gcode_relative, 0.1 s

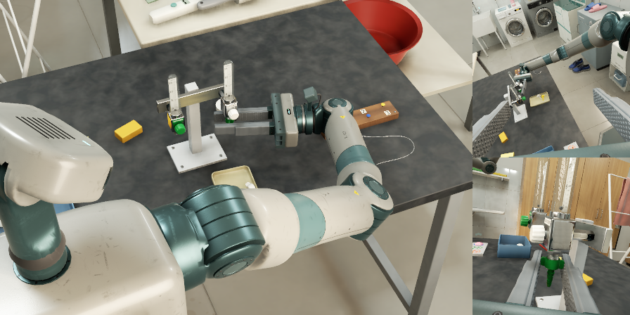R 589 -471 139, 38 93 1, 93 -38 0, 29. L 467 60 584, -21 -83 -52, -95 31 -11, 128. Camera -565 27 1329, 63 -29 -72, -43 -90 -1

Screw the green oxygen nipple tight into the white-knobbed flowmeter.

T1 G91 G1 X-0.1 Y1.2 Z-0.2 A0.0 B0.0 C0.0 S0.0
